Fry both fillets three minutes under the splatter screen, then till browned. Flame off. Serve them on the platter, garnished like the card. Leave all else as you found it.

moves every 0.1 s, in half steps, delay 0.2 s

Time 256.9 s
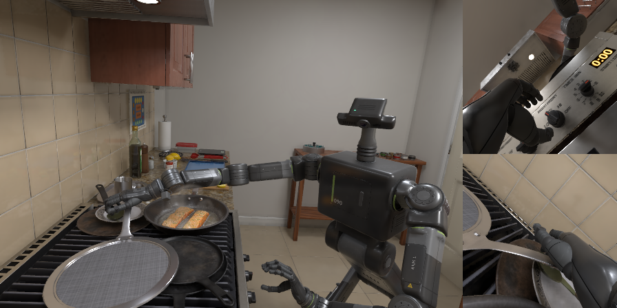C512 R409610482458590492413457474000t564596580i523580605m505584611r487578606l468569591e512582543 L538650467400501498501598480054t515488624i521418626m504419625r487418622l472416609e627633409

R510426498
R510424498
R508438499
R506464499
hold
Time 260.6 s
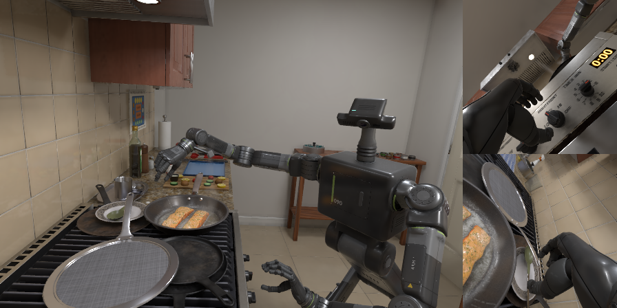C512 R439581513454588492467475409029t515516624i515577626m506544575r490540566l478539560e521572586 L538650467400501498501598480054t515488624i521418626m504419625r487418622l472416609e627634409

R547488553515464508500
R547492553515464508500
R547494555517464507500e528488538
R545498556516464510500
R543506556514466512500
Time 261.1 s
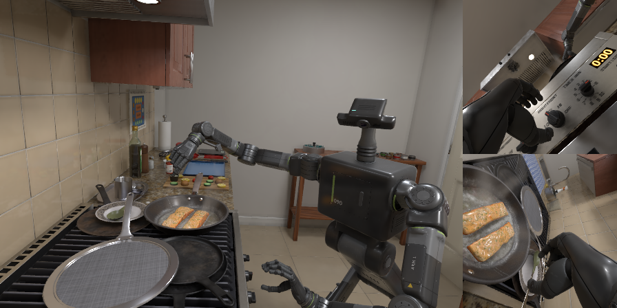C512 R451578526451586489499486401029t515516624i515577626m506544575r490540566l478539560e527572596 L538650467400500498501598480054t515488624i521418626m504419625r487418622l472416609e627634409

R539516557514466512500
R530522548510474513500
R520524535508482511500
R511518519503490506500
hold
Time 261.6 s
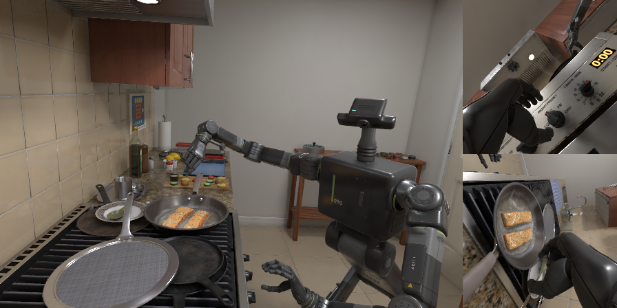C512 R459582539446582484525498403029t515516624i515577626m506544575r490540566l478539560e535570605 L538650467400500498501598480054t515488624i521418626m504419625r487418622l472416609e627634409

hold
hold
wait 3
R502500498
hold
hold
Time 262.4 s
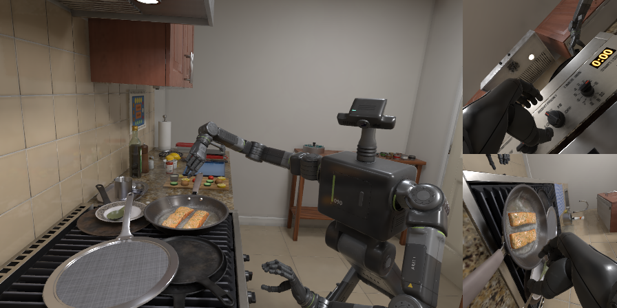C512 R460584541445582483528500404029t515516624i515577626m506544575r490540566l478539560e537570608 L538650467400500498501598480054t515488624i521418626m504419625r487418622l472416609e627634409

hold
hold
hold
hold
hold
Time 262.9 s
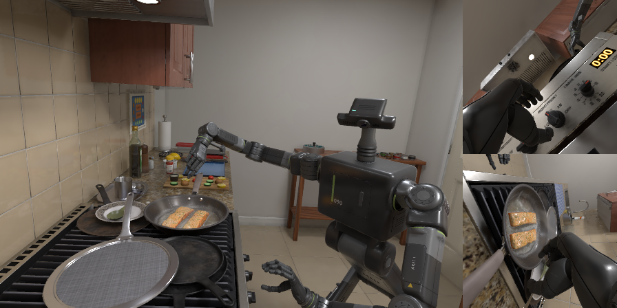C512 R460584541445582484528500404029t515516624i515577626m506544575r490540566l478539560e537570608 L538650467400500498501598480054t515488624i521418626m504419625r487418622l472416609e627634409

hold
hold
hold
hold
hold
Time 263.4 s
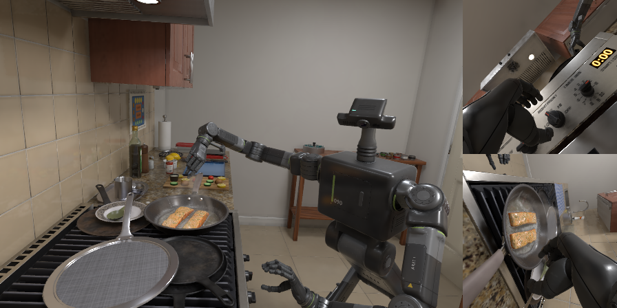C512 R460584541445582484528500404029t515516624i515577626m506544575r490540566l478539560e537570608 L538650467400500498501598480054t515488624i521418626m504419625r487418622l472416609e627634409

hold
hold
hold
hold
hold
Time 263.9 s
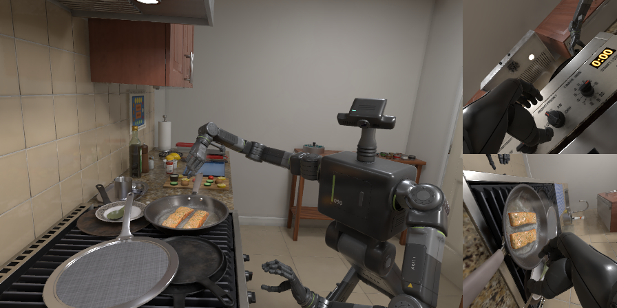C512 R460584541445582484528500404029t515516624i515577626m506544575r490540566l478539560e537570608 L538650467400500498501598480054t515488624i521418626m504419625r487418622l472416609e627634409

hold
hold
hold
hold
hold
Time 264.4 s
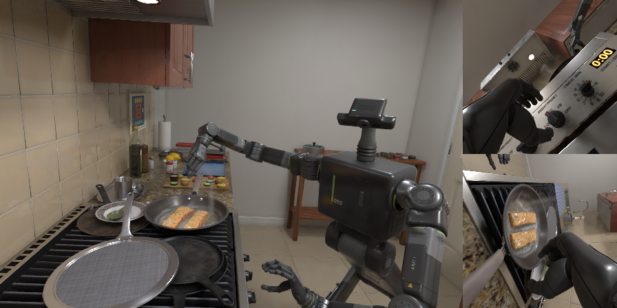C512 R460584541445582484528500404029t515516624i515577626m506544575r490540566l478539560e537570608 L538650467400500498501598480054t515488624i521418626m504419625r487418622l472416609e627634409

hold
hold
hold
hold
hold
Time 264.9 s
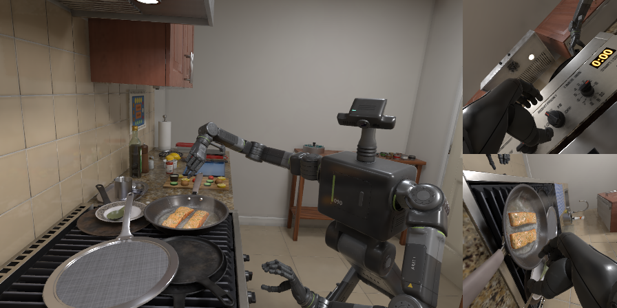C512 R460584541445582484528500404029t515516624i515577626m506544575r490540566l478539560e537570608 L538650467400500498501598480054t515488624i521418626m504419625r487418622l472416609e627634409

hold
hold
hold
hold
hold
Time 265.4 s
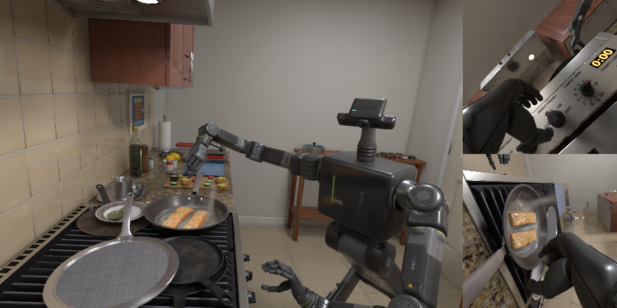C512 R460584541445582484528500404029t515516624i515577626m506544575r490540566l478539560e537570608 L538650467400500498501598480054t515488624i521418626m504419625r487418622l472416609e627634409

hold
hold
hold
hold
hold
